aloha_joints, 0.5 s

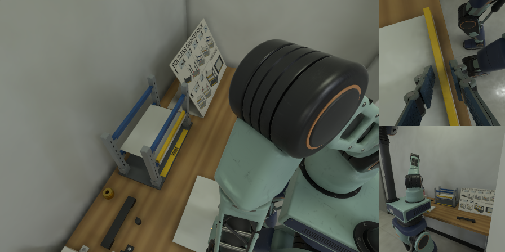R joints -49 46 16 128 -44 43 7, 206 183 840, 8 -49 -87, -99 -15 0, 28. Torso joints 418. Base. Camera 216 395 1564, 33 -53 -79, -87 -50 -3
[-0.857, 0.804, 0.285, 2.235, -0.777, 0.748, 0.122, 0.21, 0.418, 0.000, 0.000, 0.000]

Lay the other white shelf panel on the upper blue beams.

[-0.857, 0.805, 0.285, 2.234, -0.777, 0.748, 0.122, 0.00, 0.418, 0.000, 0.000, 0.000]
